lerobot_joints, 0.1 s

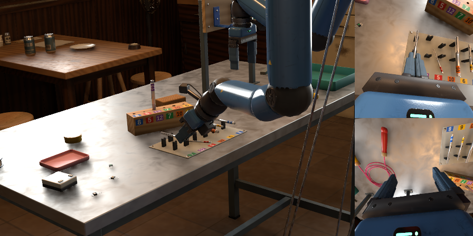R joints 12 19 95 0 -114 -12, 530 -314 185, 0 0 -100, 0 100 0, 94. L joints -28 -10 94 -25 -45 -144, 491 72 52, 71 -4 -71, -6 -100 -1, 6. Torso joints 796. Camera -536 1305 628, 61 -73 -31, -77 -63 -6
{"right_j1.pos": 12.3, "right_j2.pos": 19.5, "right_j3.pos": 95.0, "right_j4.pos": 0.0, "right_j5.pos": -114.5, "right_j6.pos": -12.3, "right_grip.pos": 100, "left_j1.pos": -28.0, "left_j2.pos": -9.8, "left_j3.pos": 94.3, "left_j4.pos": -24.8, "left_j5.pos": -45.2, "left_j6.pos": -144.3, "left_grip.pos": 6, "t1.pos": 796.4}

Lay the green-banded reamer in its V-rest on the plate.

{"right_j1.pos": 12.3, "right_j2.pos": 19.5, "right_j3.pos": 95.0, "right_j4.pos": 0.0, "right_j5.pos": -114.5, "right_j6.pos": -12.3, "right_grip.pos": 100, "left_j1.pos": -28.0, "left_j2.pos": -9.6, "left_j3.pos": 94.0, "left_j4.pos": -24.9, "left_j5.pos": -45.0, "left_j6.pos": -144.2, "left_grip.pos": 0, "t1.pos": 796.4}
